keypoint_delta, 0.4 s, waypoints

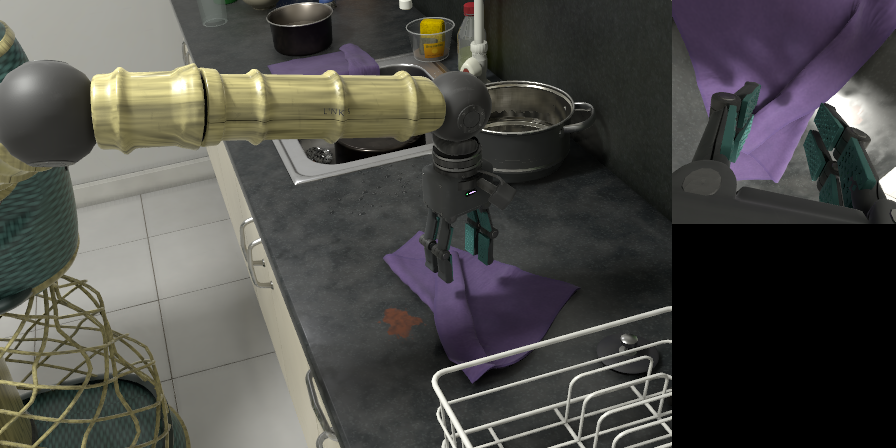R 104 693 959, 0 100 1, -87 0 -50, 56. Camera 1677, -5 54 84, 100 10 0

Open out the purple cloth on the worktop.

R495509575507501474489500525
